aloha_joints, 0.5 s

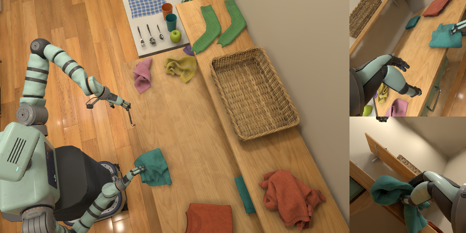R joints 3 15 -32 111 -100 -28 118, 480 -80 820, 90 22 -38, 37 8 93, 13, tips 12 28 104, 18 52 105, 4 54 105. L joints 119 92 -99 131 98 -59 61, 466 209 1003, 0 0 -100, -91 42 0, 61, tips 12 -3 105, 18 -76 105, 3 -76 105. Torso joints 185. Base. Camera 619 -371 2130, 8 37 -93, 96 -28 -4
[2.080, 1.603, -1.722, 2.283, 1.704, -1.024, 1.073, 0.75, 0.012, -0.003, 0.105, 0.018, -0.076, 0.105, 0.003, -0.076, 0.105, 0.054, 0.264, -0.556, 1.937, -1.739, -0.485, 2.067, 0.16, 0.012, 0.028, 0.104, 0.018, 0.052, 0.105, 0.004, 0.054, 0.105, 0.185, 0.000, 0.000, 0.000]

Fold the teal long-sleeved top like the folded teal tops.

[2.080, 1.603, -1.722, 2.283, 1.704, -1.024, 1.073, 0.75, 0.013, -0.003, 0.104, 0.018, -0.076, 0.105, 0.003, -0.076, 0.106, 0.052, 0.256, -0.547, 1.949, -1.725, -0.468, 2.038, 0.34, 0.013, 0.021, 0.104, 0.018, 0.061, 0.105, 0.003, 0.061, 0.105, 0.185, 0.000, 0.000, 0.000]
